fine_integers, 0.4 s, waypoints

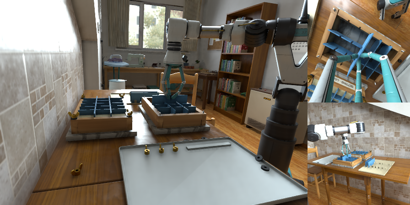R 412 -495 108, -3 -2 -100, 72 69 -4, 6, tips 0 -7 199, 9 5 199, -9 6 199. Base. Camera 1143 -177 288, -85 -47 -26, -49 87 5
41238,-49536,10785,-12179,-28718,454,636,0,-712,19915,930,534,19851,-929,568,19862,0,0,0

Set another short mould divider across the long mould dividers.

41284,-49597,10438,-12183,-28727,451,0,0,12,19728,573,-47,19638,-571,40,19665,-3,7,1
